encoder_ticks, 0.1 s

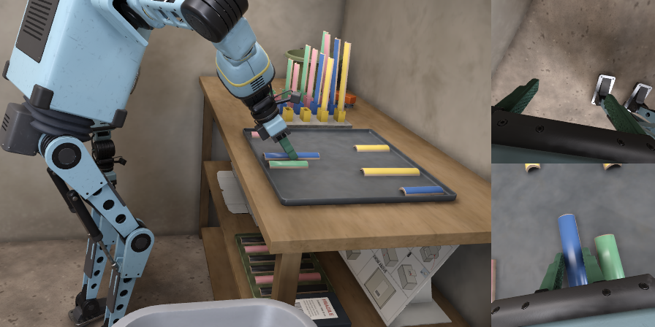R joints 68 101 -91 131 17 -45 95, 332 -510 841, 52 -25 -82, -43 -90 0, 31. L joints 40 28 -115 48 -161 17 -86, 142 322 378, 1 0 -100, 1 -100 0, 110. Torso joints 448. Base. Camera -475 -1332 1287, 58 72 -39, 80 -60 7
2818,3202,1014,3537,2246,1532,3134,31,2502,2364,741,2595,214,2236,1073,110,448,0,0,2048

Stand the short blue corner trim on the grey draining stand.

2815,3218,1044,3554,2286,1522,3069,1,2501,2365,742,2595,212,2236,1073,110,448,0,0,2048
